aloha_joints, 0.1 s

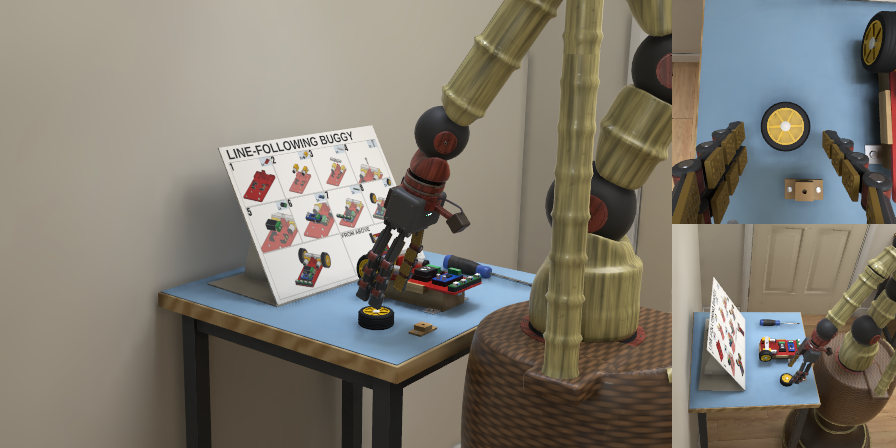R joints -21 -26 32 141 -24 15 40, 334 86 70, 34 2 -94, 5 -100 0, 77. Torso joints 127. Camera -536 1262 534, 62 -75 -24, -77 -64 1
[-0.365, -0.457, 0.560, 2.468, -0.420, 0.260, 0.703, 0.58, 0.127]

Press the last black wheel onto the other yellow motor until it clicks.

[-0.361, -0.451, 0.570, 2.462, -0.431, 0.250, 0.710, 0.58, 0.126]
